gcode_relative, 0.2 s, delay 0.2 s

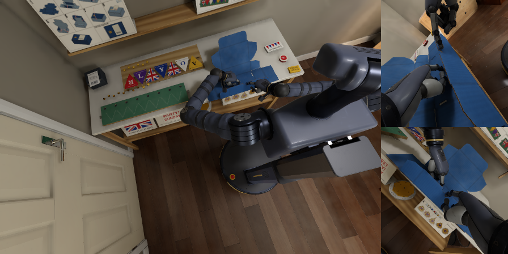R 383 -37 802, 10 3 -99, 96 25 11, 0, tips 33 78 94, 29 117 118, 6 40 64, -10 38 59, -22 38 55. L 505 89 759, 13 -3 -99, -8 100 -4, 0, tips 32 -78 94, 28 -113 121, 6 -40 64, -10 -37 58, -22 -38 54. Base. Camera -86 407 1806, 33 2 -94, -24 -97 -10

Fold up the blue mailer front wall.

T1 G91 G1 X-10.1 Y-31.4 Z-6.8 A0.3 B-0.6 C6.6 S0.0
T1 M100 (index) -0.7 -2.7 1.3
T2 M100 (index) 0.3 1.3 -0.2
